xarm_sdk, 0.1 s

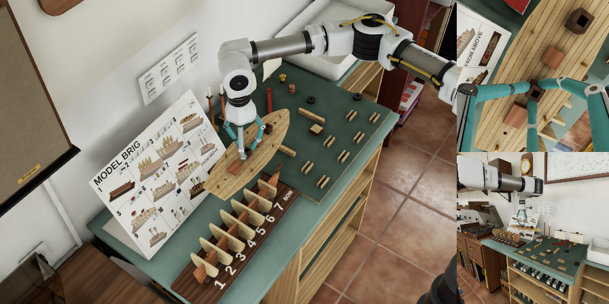R 622 -212 1000, -5 -1 -100, -96 28 4, 16, tips 0 -11 196, 14 7 198, -15 8 198. Base. Camera 291 669 2112, 26 -59 -76, -94 -34 -6
arm.set_servo_cartesian([621.8, -212.4, 999.6, 177.6, -1.4, -106.0])
arm.set_gripper_position(77)
arm.move_thumb(0.0, -10.8, 196.2)
arm.move_index(13.8, 7.1, 198.2)
arm.move_middle(-14.9, 7.5, 198.2)
base.move(0.0, 0.0, 0.0)

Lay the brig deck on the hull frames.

arm.set_servo_cartesian([619.9, -141.5, 1010.3, 176.8, -1.4, -105.5])
arm.set_gripper_position(6)
arm.move_thumb(0.0, -2.8, 193.2)
arm.move_index(-16.2, -0.9, 186.2)
arm.move_middle(15.1, -1.5, 186.2)
base.move(0.0, -0.1, 0.0)
